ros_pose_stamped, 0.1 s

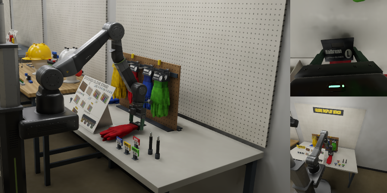R 547 -104 37, -6 -1 -100, 10 -100 0, 89. Base. Camera -529 -1669 718, 57 78 -25, 82 -58 4
pose: {position: {x: 0.5475, y: -0.1040, z: 0.0369}, orientation: {x: 0.998, y: 0.048, z: -0.030, w: 0.002}}
gripper: {position: 0.0891}
base: {forward: 0.0000, left: 0.0000, turn_left: 0.000}

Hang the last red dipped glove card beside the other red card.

pose: {position: {x: 0.5468, y: -0.1044, z: 0.0753}, orientation: {x: 0.999, y: 0.048, z: -0.012, w: -0.006}}
gripper: {position: 0.0861}
base: {forward: -0.0001, left: 0.0002, turn_left: 0.000}
